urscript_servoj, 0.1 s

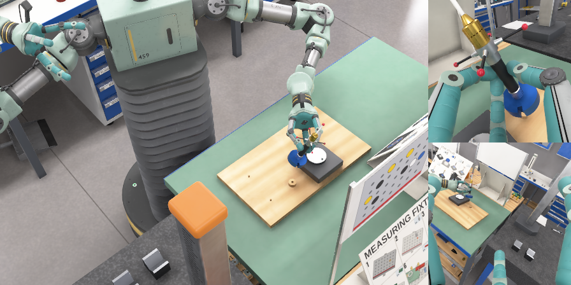R joints 52 59 41 142 -94 102 -79, 266 -255 483, 65 75 -7, 74 -65 -17, 142, tips 0 -82 147, 71 41 147, -71 41 147. L joints 28 71 -47 118 -23 -25 -143, 572 315 161, 94 -34 -8, -28 -88 38, 10, tips 0 18 147, 7 -8 143, -7 -8 143. Torso joints 397. Base. Camera 1440 -166 1370, -62 15 -77, 31 95 -7
servoj([0.9150, 1.0332, 0.7217, 2.4832, -1.6334, 1.7827, -1.3725]) # right
rq_move(0) # right
set_thumb([0.000, -0.082, 0.147]) # right
set_index([0.071, 0.041, 0.147]) # right
set_middle([-0.071, 0.041, 0.147]) # right
servoj([0.4918, 1.2417, -0.8281, 2.0605, -0.4046, -0.4379, -2.4878]) # left
rq_move(237) # left
set_thumb([0.000, 0.018, 0.147]) # left
set_index([0.007, -0.008, 0.143]) # left
set_middle([-0.007, -0.008, 0.143]) # left
set_torso([0.397])
set_base([0.000, 0.000, 0.0000])

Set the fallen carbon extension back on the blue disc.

servoj([0.4758, 1.2231, -0.8593, 2.1950, -0.2241, -0.8724, -2.4897]) # left
rq_move(255) # left
set_thumb([0.000, 0.004, 0.140]) # left
set_index([0.001, -0.001, 0.139]) # left
set_middle([0.000, 0.000, 0.138]) # left
set_base([0.000, 0.000, -0.0001])
